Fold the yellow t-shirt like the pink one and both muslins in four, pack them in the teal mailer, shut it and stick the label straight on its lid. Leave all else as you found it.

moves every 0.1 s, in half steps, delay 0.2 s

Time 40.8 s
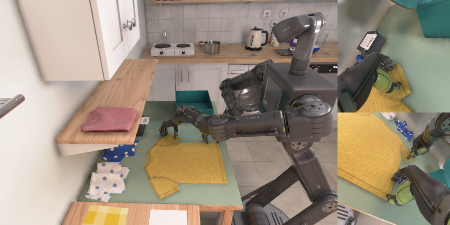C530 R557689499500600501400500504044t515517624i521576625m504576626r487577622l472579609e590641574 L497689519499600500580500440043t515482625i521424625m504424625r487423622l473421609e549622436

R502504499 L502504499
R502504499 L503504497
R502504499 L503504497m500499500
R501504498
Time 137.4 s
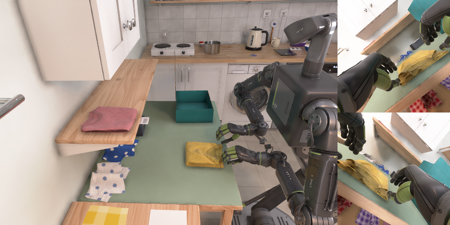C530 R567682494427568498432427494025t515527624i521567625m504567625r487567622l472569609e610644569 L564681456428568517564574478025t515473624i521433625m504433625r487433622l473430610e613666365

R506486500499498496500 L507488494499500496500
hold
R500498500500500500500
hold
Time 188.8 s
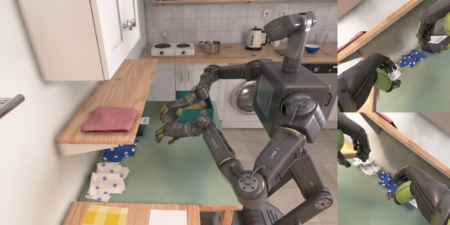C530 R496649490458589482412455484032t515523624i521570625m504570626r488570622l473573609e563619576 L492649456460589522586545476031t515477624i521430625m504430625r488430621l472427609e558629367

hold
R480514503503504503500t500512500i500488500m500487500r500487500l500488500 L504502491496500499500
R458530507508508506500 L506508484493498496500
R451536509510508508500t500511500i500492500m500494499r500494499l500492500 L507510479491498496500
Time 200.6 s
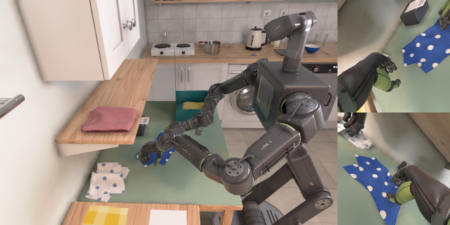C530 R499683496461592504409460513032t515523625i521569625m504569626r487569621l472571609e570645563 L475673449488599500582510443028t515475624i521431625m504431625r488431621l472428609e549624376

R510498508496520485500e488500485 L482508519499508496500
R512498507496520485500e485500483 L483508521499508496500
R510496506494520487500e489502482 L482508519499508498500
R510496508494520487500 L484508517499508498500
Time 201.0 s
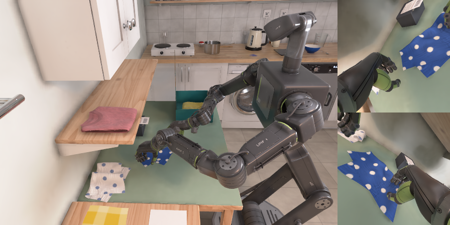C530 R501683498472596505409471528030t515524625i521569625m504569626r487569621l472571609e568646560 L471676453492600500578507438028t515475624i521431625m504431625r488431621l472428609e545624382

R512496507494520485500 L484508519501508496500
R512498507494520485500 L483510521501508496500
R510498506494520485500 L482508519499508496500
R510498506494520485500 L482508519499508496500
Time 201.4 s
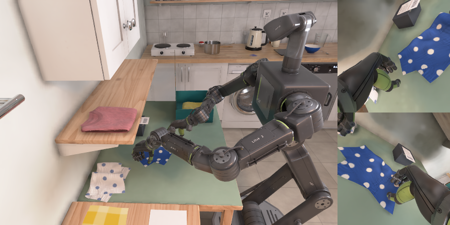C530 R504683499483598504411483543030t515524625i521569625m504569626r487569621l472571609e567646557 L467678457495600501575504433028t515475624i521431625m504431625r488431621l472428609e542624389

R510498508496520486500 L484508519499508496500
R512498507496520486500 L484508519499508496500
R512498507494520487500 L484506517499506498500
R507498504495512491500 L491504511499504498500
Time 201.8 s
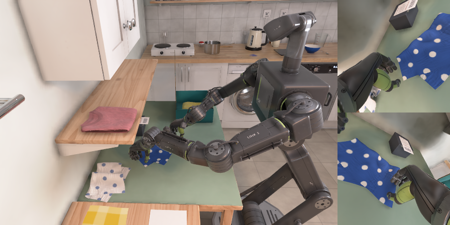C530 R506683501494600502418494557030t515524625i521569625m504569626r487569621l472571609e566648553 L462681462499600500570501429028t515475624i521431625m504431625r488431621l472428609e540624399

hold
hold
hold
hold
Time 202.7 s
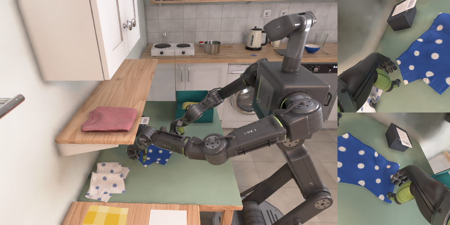C530 R508683502501600500423501564030t515524625i521569625m504569626r487569621l472571609e565648551 L460682464500600500568500427028t515475624i521431625m504431625r488431621l472428609e539623406

hold
hold
R508504500500498500500 L510504499
R516510500501494502500 L516510500
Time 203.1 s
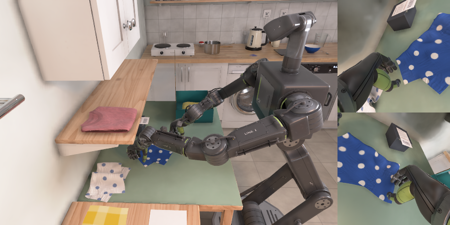C530 R507683501501600500423501564030t515524625i521569625m504569626r487569621l472571609e565648551 L460682464500600500568500427028t515475624i521431625m504431625r488431621l472428609e539623405

R518512499501492502500 L521514501
R518512499500492500500 L519512501501500502500
R519512501500494500500 L519512501
R519512501501494502500 L518512499
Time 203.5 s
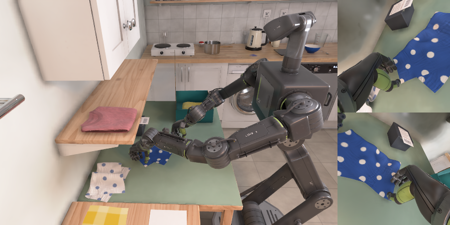C530 R510685501500600500420500561030t515524625i521569625m504569626r487569621l472571609e567649553 L463684464500600500568500427028t515475624i521431625m504431625r488431621l472428609e540625403

R516512500501492502500 L518512499
R516512500500492500500e506498513 L518512499e502502493
R511506501 L513506501
hold
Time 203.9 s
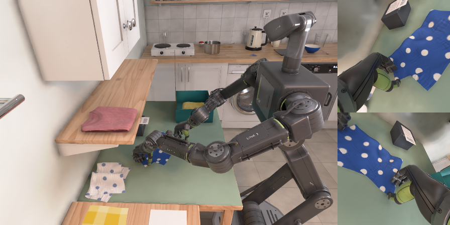C530 R514689501500600500417500556030t515524625i521569625m504569626r487569621l472571609e570650555 L466688464500600500568500427028t515475624i521431625m504431625r488431621l472428609e541627400

hold
hold
R503500497 L504500499
R504502499 L504502499
R502504499 L502504499
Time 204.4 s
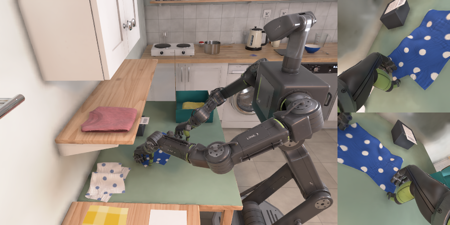C530 R514689502500600500417500555030t515524625i521569625m504569626r487569621l472571609e570650557 L467688464500600500568500427029t515475624i521431625m504431625r488431621l472428609e541627399

L502504499
R502502499 L502504499
R502504499 L504504499
R502506499 L504506499
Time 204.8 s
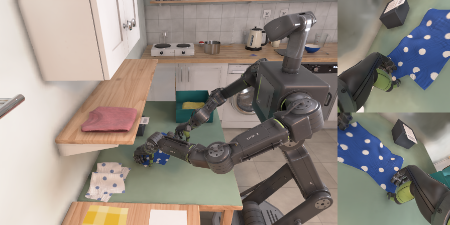C530 R515690502500600500417500555030t515524625i521569625m504569626r487569621l472571609e571650556 L467689464499600500568501427028t515475624i521432625m504431625r488431621l472428609e541627399

R502506499
Li500498501m500499501
hold
R502504499
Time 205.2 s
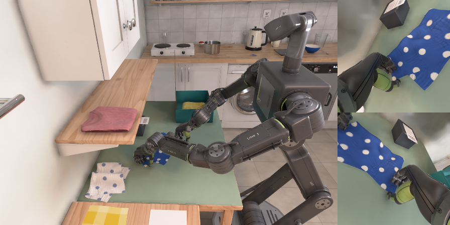C530 R515691502500600500417500555030t515524625i521569625m504569625r487569621l472571609e571650556 L467689465499600501568501427028t515475624i521432625m504432625r488431621l472428609e541628400

Rt500501500
hold
Li500497500m500498500
Rt501501500
Rt500506500i500496500m500495500r500496500l500495500 Lt500495500i500504500m500505500r500504500l500505500
R501504502 L502504499i500503500m500504500
R499504502t500506500i500495500m500495500r500496500l501495500 L500504500t500495500i500504500m500505500r500504500l500505500
R497504505t501507499i500495500m500495500r500496500l501495500 L500506500t500495500i500504500m500505500r500504500l500505500
R497502505t501508499i500495500m500495500r500496500l500495500 L501504502t500495500i500504500r500504500l500505500
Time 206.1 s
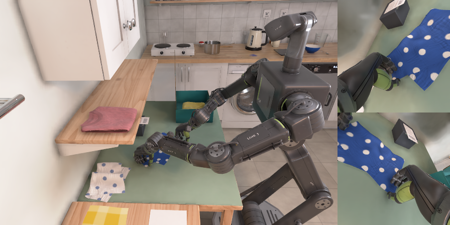C530 R515691501500600499417500555024t514526625i521565625m504565625r487566621l472567609e571650556 L467689465499600501568501427022t515472625i521434625m504435625r488434621l472433609e541628400

Ri500495500m500495500r500496500l500495500 L499504502t500494499i500504500m500505500r500504500l500505500
R499502502t500505500i500495500m500495500r500496500l500495500 Lt500493499i500504500m500505500r500504500l500505500
R499504502t500504500i500495500m500495500r500496500l500495500 L501504502t500493499i500504500m500505500r500504500l500505500
R501504502t500505500i500495500m500495500r500496500l500495500 L500504500t500495500i500504500m500505500r500504500l500505500
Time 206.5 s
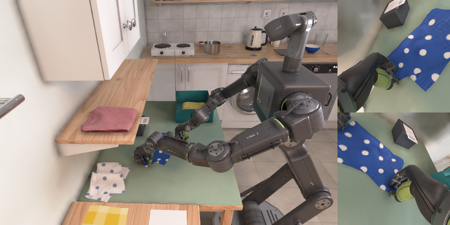C530 R514691502500600500417500555011t515533624i521559625m504559625r487561621l472560609e571650556 L466689465500600500568500427014t515469625i521440625m504441625r488439621l472439609e541627401

R501504504t500506500i500494500m500495500r500496500l500495500 L500504500t500496500i500504500m500505500r500505500l500506500
Rt500507500i500494500m500495500r500495500l500495500 Lt500495500i500504500m500505500r500505500l500506500
Rt500508499i500494499m500495500r500495500l500495500 L502506499t500494500i500504500m500506500r500505500l500506500
R501504502t500510499i500494498m500495500r500495500l500496500 Lt500494500i500505500m500505500r500505500
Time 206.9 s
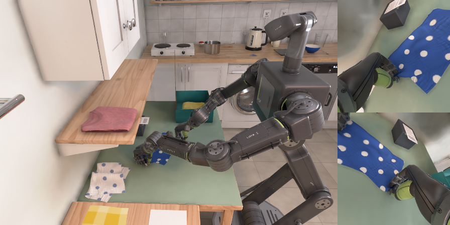C530 R513691502500600499417500555003t515535625i521553626m504552626r487555621l472554609e571650557 L466689466499600500568501427003t515464625i521445625m504447625r488445621l472446609e541627402

Rt500510499r500495500 Lt500492499i500505500m500504500r500505500
R501504502t501512497i499494498m500498499r500495500 L502506499t500491499i500505499r500505500
Rt503527489i498486495m501493496r500497500 Li500501499r500503500
Rt505542480i497478490m501488494 Lt501479492i499509496m501506497
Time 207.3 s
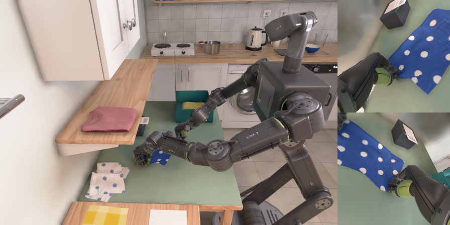C530 R513690502500600499417500555000t514538626i522551626m504549626r487549622l472549609e571650557 L466689466499600500568501427000t516462626i521449626m504451626r488451622l472451609e541627402

Rt506545476i497476488m501487493 Lt503465484i498516493m501510495
Lt505457476i498522489m501511493
Ri497480489 Lt506461478
Rm499486492
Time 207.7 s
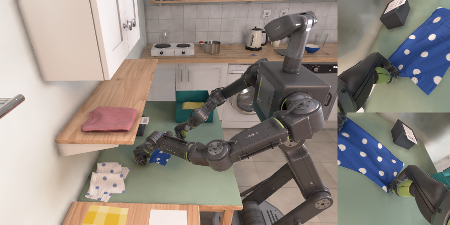C530 R513690502500600500417500555000t515541626i521545624m507550627r487547622l472549609e571650557 L466689466499600500568501427000t514454624i522450626m503455624r488453622l472451609e541627402

Li496523488
Li496524488
hold
hold
R504490499502494499500 L517492485498492499500
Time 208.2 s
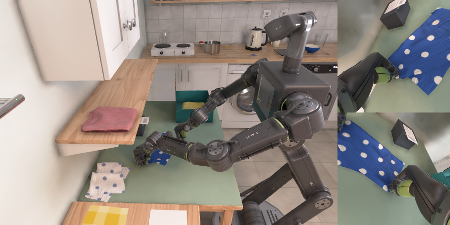C530 R513691502500600500417500555000t513542625i521546624m504549626r487547622l472549609e571650557 L466689466499600500568501427000t515451624i523449626m505454625r488453622l472451609e541627402

R503476497502488499500 L532480473498486499500
R503468495500486500500 L538470465500484500500
R503466495500486500500 L539468467502482499500
R502468493500486500500 L539468469500482500500
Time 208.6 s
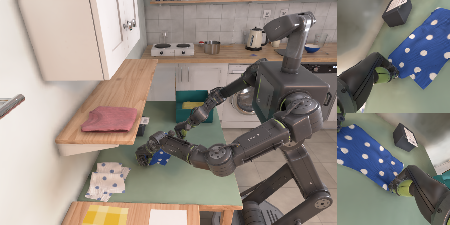C530 R513688502500600500414500551000t513543625i521546624m504550626r487547622l472549609e570649557 L470687462500600499573500431000t515451623i523448626m505455624r488453622l472451609e542627396

R500470494500484500500 L540470471500480500500
R500472494500484500500 L540472471500480500500t500505501i498502499m499495501r500496500l500499500
R498470494500484500500 L538472473500480500500t500506501i498501499l500496500
R498470492500484500500 L538470473500480500500l500497500
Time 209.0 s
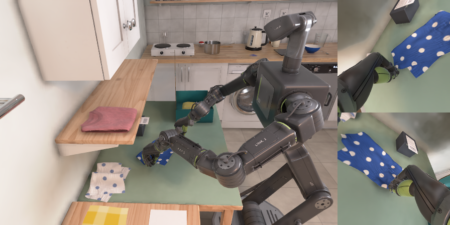C530 R513681501500600500409500541000t513543625i521546624m504550626r487547622l472549609e569647559 L478681455500600500582500443000t515451623i523448626m505455624r488453622l472451609e546625383

R500472494500484500500 L540470473499480498500t501491496i498510496m500499500
R502472493500484500500 L540470473499480498500t501487494i499512496
R500474494500486500500 L538472473500480500500t501492497i499509497m499498501e513488472
R501484496500492500500 L524484483500488500500t500501499i500505498m499497501
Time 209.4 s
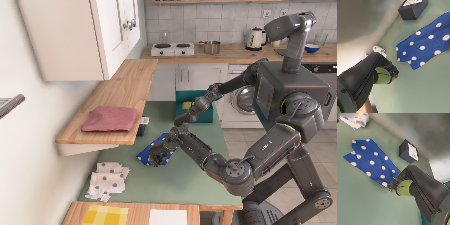C530 R513676499500600501404500529000t513543625i521546624m504550626r487547622l472549609e567644561 L486675449500600500590500456000t515453623i521446626m504454623r488449622l472448609e550624374

Lt500503500i499503499m499496502
L502498501i500503499
Lt499501500m499496502
hold
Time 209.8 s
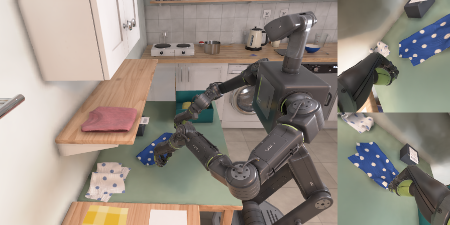C530 R513673499500600501403500524000t513543625i521546624m504550626r487547622l472549609e567642562 L490672446500600500593500463000t515454622i522446626m504453623r488449622l472448609e552623370

hold
L485506512500508500500t499502500i500502500m498495502r500499500l500499500
L469514525500518500500t499511501i501494501m499489503r500492501l499493500
L463518531500520500500t499522502i500485501m498480503r500482501l500485501
L463518531500520500500t500523501i500481500m499483501r499482500l500482500
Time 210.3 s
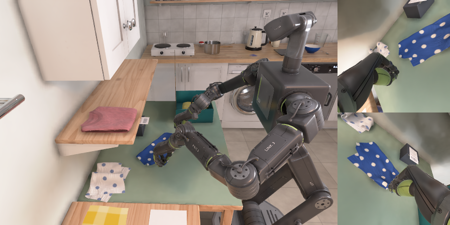C530 R513673499500600501403500525000t513543625i521546624m504550626r487547622l472549609e567642562 L489673447500600500592500460000t515454622i523446627m503453624r488449622l473447609e551623371

R502496499 L463518531500520500500i499485498m501486499r500489499
L463518531500520500500i499493498m501492499r500495499l500493499
L464516528501520502500i499498499m501496500r501497500l500496500
L464516528501520502500l500498500
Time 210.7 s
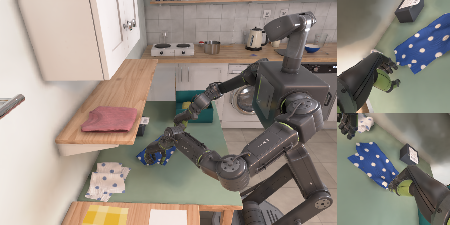C530 R513673499500600501403500525000t513543625i521546624m504550626r487547622l472549609e566642562 L480677454501600500584499447032t514477624i523429627m502431626r487430622l472429610e547624379

L465518530501520502500t500500501i499500500m501500500r500499500
L467520532500518500500
L467520532500516500500t501499500i499501499
L470518529501516502500t501499500
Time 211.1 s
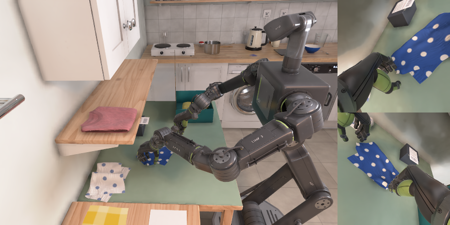C530 R513673499500600501403500525000t513543625i521546624m504550626r487547622l472549609e566642562 L472681460500600500575500434037t514480624i522427626m503427626r488428622l472426609e542624390

L484510519501510502500i500501500
L497502505
hold
hold
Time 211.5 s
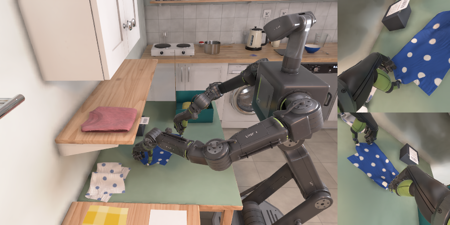C530 R513673499500600501403500525000t513543625i521546624m504550626r487547622l472549609e566642562 L466686466501600500568500427036t515479624i521428625m503428626r487428622l472426609e540625402

hold
L502498499
hold
L503502503
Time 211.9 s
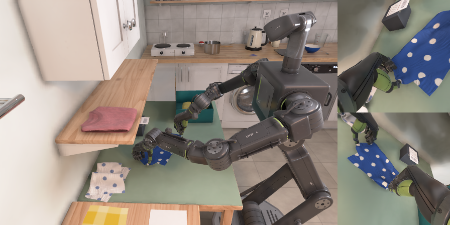C530 R513673499500600501403500525000t513543625i521546624m504550626r487547622l472549609e566642562 L466686466500600500568500427036t515479624i521428625m503428626r487428622l472426609e540625402

L503508505
L505510505
L505508505499500502500
R502498499
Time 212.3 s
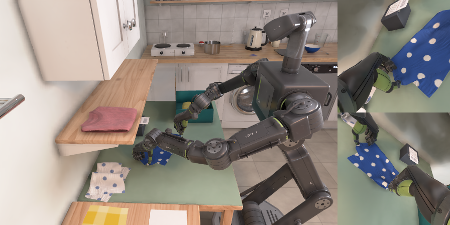C530 R513673499500600501403500525000t513543625i521546624m504550626r487547622l472549609e566642562 L466687467500600500568500427036t515479624i521428625m503428626r487428622l472426609e540626403

hold
L502498499
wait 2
L504500499
L504502499
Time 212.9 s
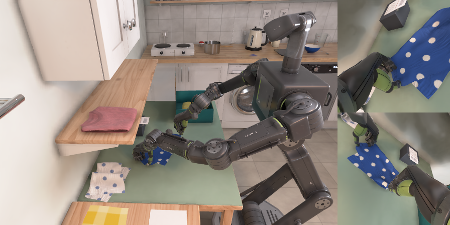C530 R513673499500600501403500525000t513543625i521546624m504550626r487547622l472549609e566642562 L466688468499600499568500427036t515479624i521428625m503428626r487428622l472426609e540627403

L502504499
L502506499
L504506499
L503508497i500498500
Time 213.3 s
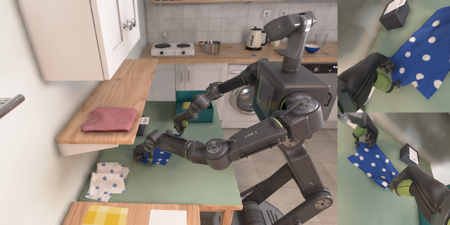C530 R513673499500600501403500525000t513543625i521546624m504550626r487547622l472549609e566642562 L466689468499600499568500427035t515479624i521429625m504428626r487428622l472426609e540627404

L503508497499500498500m501500500
hold
Li500497501
hold
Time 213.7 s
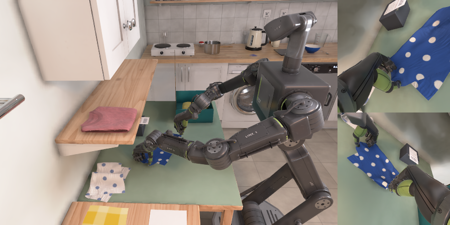C530 R513673499500600501403500525000t513543625i521546624m504550626r487547622l472549609e566642562 L466689468499600500568501427035t515479624i521430625m504428625r487428622l472426609e540627404

Lm500499500
Li500496501
hold
Li501495501
Lt500495500i500502501m500504500r500505500l500504500
Li500504500
L504506499t500495500i500505500m500505500r500505500l500505500
Lt500496500i500506500m500505500r500505500l500505500
Lt500496500m500505500r500505500l500505500
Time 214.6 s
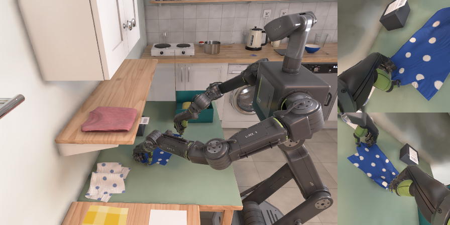C530 R513673499500600501403500525000t513543625i521546624m504550626r487547622l472549609e566642562 L465689468499600501568501427029t515475624i521431626m504431625r487431622l472429609e540627404

L507508494t500496500i500505500m500505500r500505500l500506500
Lt500496500i500506500m500505500r500505500l500506500
L505508495t500496500i500506500m500505500r500505500l500506500
Lt500496500i500506500m500505500r500505500l500506500
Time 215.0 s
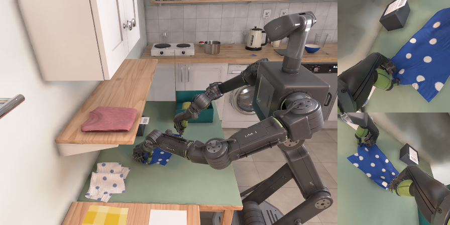C530 R513673499500600501403500525000t513543625i521546624m504550626r487547622l472549609e566642562 L465689469499600501568501427019t515470624i521437626m504437625r487437622l472435609e540627405

Lt500496500i500506500m500505500r500505500l500506500
Lt500496500i500506500m500505500r500505500l500506500
Lt499495500i500507500m500505500r500506500l500506500
Lt499495500i500507499m500505500r500506500l500506500
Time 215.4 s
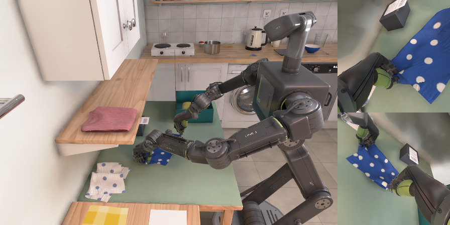C530 R513673499500600501403500525000t513543625i521546624m504550626r487547622l472549609e566642562 L465689469499600501568501427007t516466624i521444626m504443625r487444622l472443610e540627405

Lt500494500i500504499m500505500r500506500
Lt500493499i500502499m500505499
Lt501489496i500508497m500503498
Lt503474489i498516493m500507496
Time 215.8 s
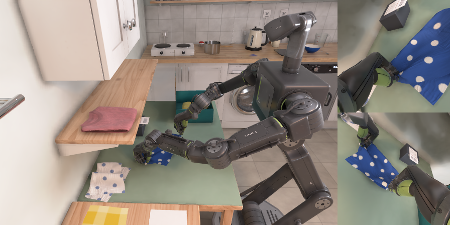C530 R513673499500600501403500525000t513543625i521546624m504550626r487547622l472549609e566642562 L465689469499600500568501427000t515463625i521448626m504449626r487451622l472450610e540627405

L505506495t505461480i497522489m501510494
L503506495t506457477i495522489m501511494
Lt507460478
L503506497
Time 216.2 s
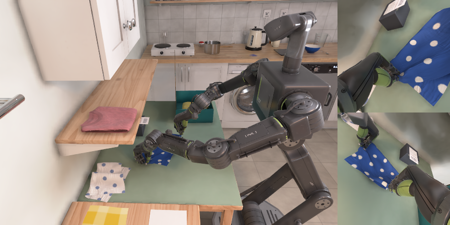C530 R513673499500600501403500525000t513543625i521546624m504550626r487547622l472549609e566642562 L466689468500600500568500427000t513461624i524452625m505451625r487453622l472451610e540627405

L502506499i496523488
hold
hold
L502506499
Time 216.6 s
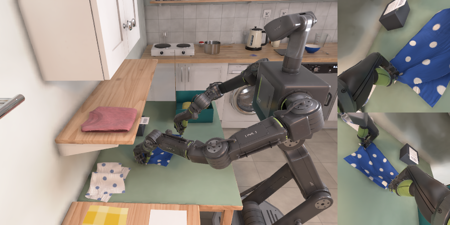C530 R513673499500600501403500525000t513543625i521546624m504550626r487547622l472549609e566642562 L465689468500600500568500427000t512459624i522450626m506450625r487453622l472451610e540627405

hold
L502506499
L500506500
hold
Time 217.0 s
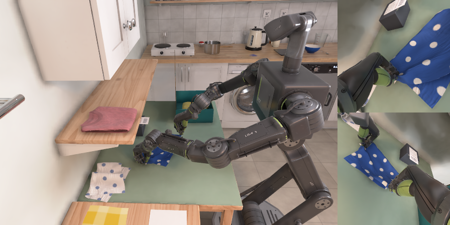C530 R513673499500600501403500525000t513543625i521546624m504550626r487547622l472549609e566642562 L465689469500600500568500427000t512459624i522450626m506450625r487453622l472451610e540627406

hold
hold
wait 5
L512494491500498500500
L520482482500494500500
